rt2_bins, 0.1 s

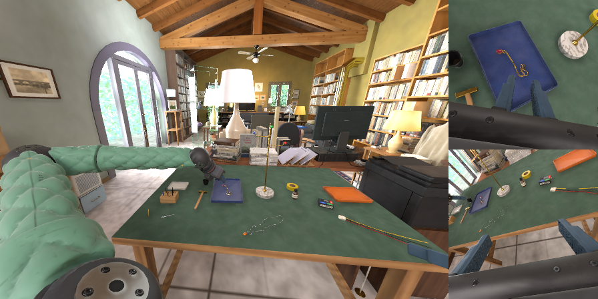R 580 -68 205, 50 73 -46, 72 -65 -24, 110. L 584 578 120, 66 8 -75, 12 -99 0, 26. Camera 121 70 490, 66 69 -29, 72 -69 0

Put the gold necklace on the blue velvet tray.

0 128 129 128 128 128 128 0 124 128 136 129 118 128 194
